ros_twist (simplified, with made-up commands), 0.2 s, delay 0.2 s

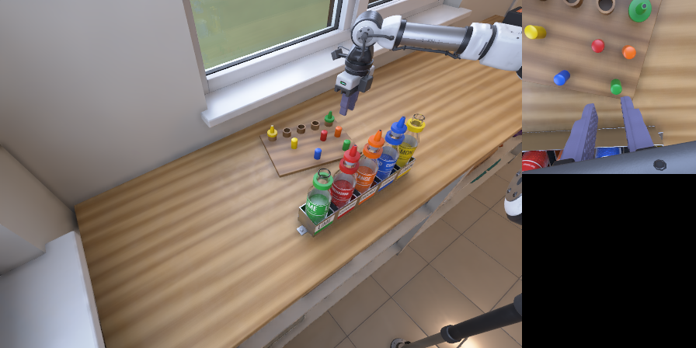R 729 -100 170, 0 1 -100, 26 -97 -1, 27. Base. Camera 248 426 661, 59 -28 -76, -47 -88 -4

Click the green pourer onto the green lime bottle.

twist: {linear: {x: 0.180, y: -0.079, z: -0.123}, angular: {x: 0.00, y: 0.00, z: 0.00}}
gripper: {position: 0.027}
cmd_vel: {linear: {x: 0.000, y: 0.000}, angular: {z: 0.00}}
